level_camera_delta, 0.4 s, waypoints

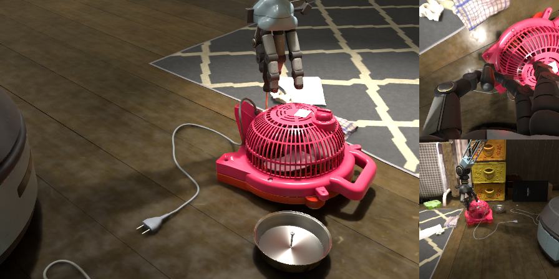R 149 490 1111, 1 100 -3, 33 -3 -94, 19, tips 0 -26 175, 30 100 175, 0 17 177, -30 94 176. Camera 707, 1 53 85, 100 -1 0

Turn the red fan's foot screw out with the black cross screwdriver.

R502504501497448502485t500515495i500500500m500478490
